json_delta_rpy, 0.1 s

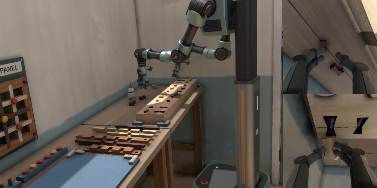R 510 -237 114, 33 -1 -94, -22 97 -9, 17, tips 0 -17 145, 12 17 146, -12 17 147. L 557 157 98, 0 0 -100, -90 43 0, 27, tips 0 23 145, 12 -21 146, -12 -21 147. Base. Camera -618 1799 534, 57 -78 -23, -82 -57 -9

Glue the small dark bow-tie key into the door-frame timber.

{"right": {"position": {"x": -0.1, "y": 0.7, "z": -0.4}, "rotation": {"roll": -1.3, "pitch": 3.5, "yaw": -0.3}, "grip": 0.02}, "left": {"position": {"x": 5.8, "y": -1.8, "z": -4.0}}}
